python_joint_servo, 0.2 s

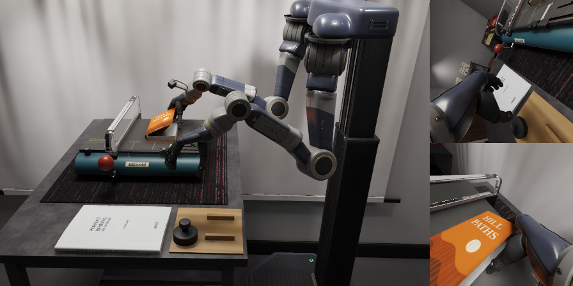R joints -45 32 35 84 -48 -81 72, 570 -135 113, 26 13 -96, 48 -88 1, 96, tips 15 -12 123, 21 105 124, 4 106 125, -13 107 122, -28 104 102. L joints 70 18 -53 115 19 -78 -32, 473 335 157, 18 31 -93, -95 31 -8, 65, tips 15 -8 125, 21 -88 125, 4 -88 125, -12 -88 122, -28 -89 109. Torso joints 731. Base. Camera 366 1278 690, 2 -90 -43, -100 -3 0
right.servo_j([-0.787, 0.551, 0.609, 1.467, -0.844, -1.416, 1.255])
right.gripper.move(0.096)
right.move_thumb(0.015, -0.012, 0.123)
right.move_index(0.021, 0.105, 0.124)
right.move_middle(0.004, 0.106, 0.125)
right.move_ring(-0.013, 0.107, 0.122)
right.move_little(-0.028, 0.104, 0.102)
left.servo_j([1.213, 0.314, -0.926, 1.999, 0.339, -1.364, -0.551])
left.gripper.move(0.065)
left.move_thumb(0.015, -0.008, 0.125)
left.move_index(0.021, -0.088, 0.125)
left.move_middle(0.004, -0.088, 0.125)
left.move_ring(-0.012, -0.088, 0.122)
left.move_little(-0.028, -0.089, 0.109)
torso.move(0.731)
base.move(0.000, 0.000, 0.000)

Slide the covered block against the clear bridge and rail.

right.servo_j([-0.744, 0.644, 0.592, 1.323, -0.897, -1.386, 1.309])
right.move_thumb(0.017, -0.011, 0.123)
right.move_index(0.021, 0.104, 0.124)
left.servo_j([1.298, 0.344, -0.921, 1.937, 0.397, -1.324, -0.635])
left.gripper.move(0.060)
left.move_thumb(0.015, -0.011, 0.125)
left.move_index(0.021, -0.084, 0.126)
left.move_middle(0.004, -0.087, 0.125)
left.move_ring(-0.012, -0.086, 0.122)
left.move_little(-0.028, -0.088, 0.110)
